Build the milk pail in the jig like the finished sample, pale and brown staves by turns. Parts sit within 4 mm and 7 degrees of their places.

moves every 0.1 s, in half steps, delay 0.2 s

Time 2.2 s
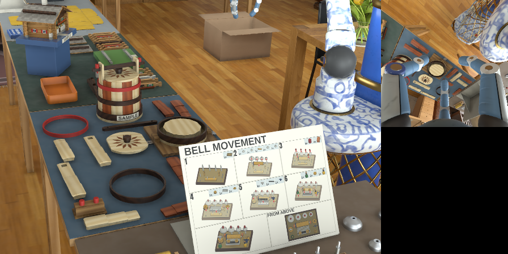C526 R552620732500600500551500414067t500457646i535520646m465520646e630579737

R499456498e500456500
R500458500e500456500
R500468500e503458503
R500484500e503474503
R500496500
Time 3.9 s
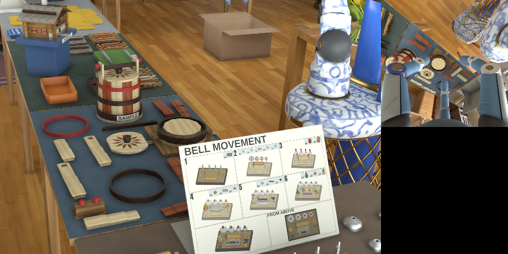C526 R542608727500600500554500416068t500458647i536521646m464521646e620564734

B549488520
B550488521
B550488521
B549488520
B547488519
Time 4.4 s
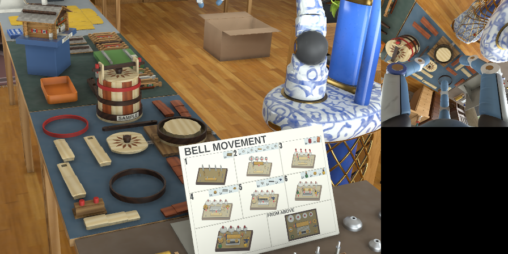C526 R517608712501600500559500420068t500458647i536521646m464521646e594564724

B544489518
B539490516
B533492513
B526493511
B520495508
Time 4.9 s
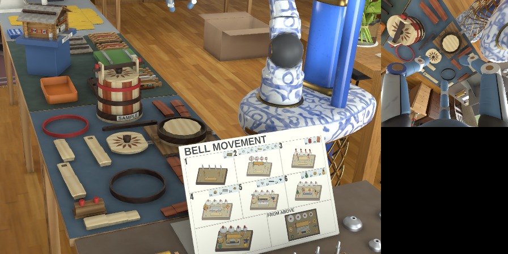C526 R493608695501600500565500424068t500458647i536521646m464521646e570564713

B512496505
hold
hold
hold
hold
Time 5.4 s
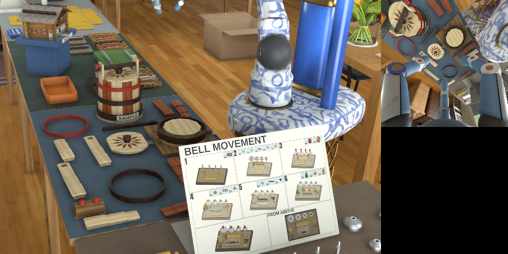C526 R484608688501600500567500425068t500458647i536521646m464521646e561564709

hold
hold
R501500498
R502508487
R506518471500504500500
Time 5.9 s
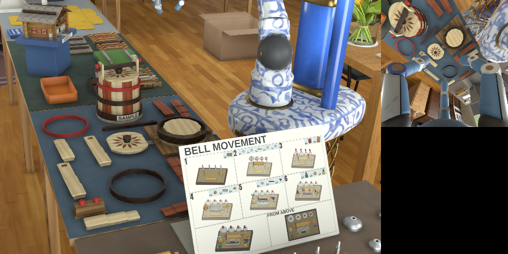C526 R485608689500600500567500425068t500458647i536521646m464521646e561564709

R509534447500516500500
R513550425500532500500
R516562412500554500500
R516568408498574501500
R516574406498592501500
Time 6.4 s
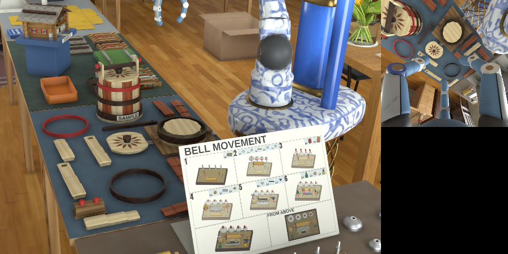C526 R487617676501600501554500416068t500458647i536521646m464521646e562561705

R518578405498602501500
R519582403498606501500
R518584399498606501500
R517588397499604502500
R517590395499602502500
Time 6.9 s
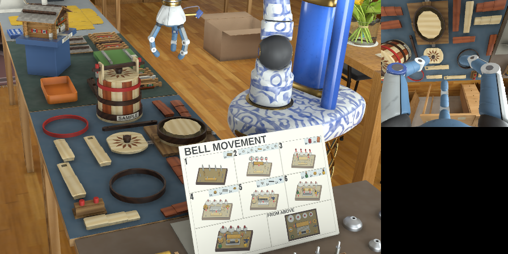C526 R492637652501600501472501404068t500458647i536521646m464521646e565553679

R517592397498602501500e500524346
R517592397498602501500e502538345
R517592395499602502500e504550359
R519592396497600503500e506560371
R519592396496602501500
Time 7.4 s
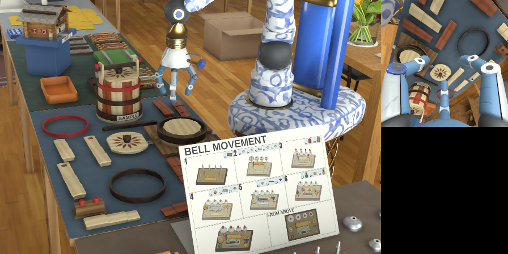C526 R496661625501600502406501465068t500458647i536521646m464521646e566557639

R517592397496604501500
R517590401497606503500
R518588405497602503500e521588410
R518588405496590501500e520590421
R516588408496576501500e516588435
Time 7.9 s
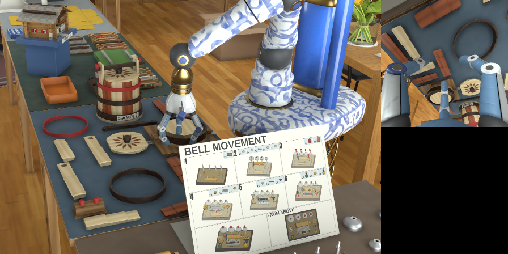C526 R501685600500600502416499555068t500458647i536521646m464521646e568575608

R516584414496554501500e510580449
R515578423496532501500
R512560442496514501500
R508540462498504501500
R505518482
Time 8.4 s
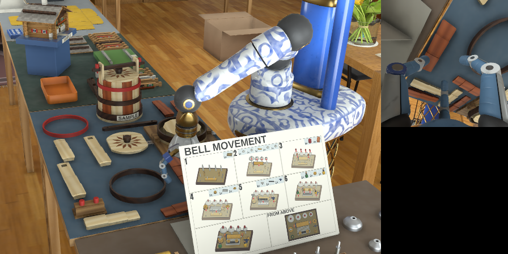C526 R505707579500600501454499589068t500458647i536521646m464521646e572598592

R502506493498500501500
hold
hold
hold
R500506500
R502516499
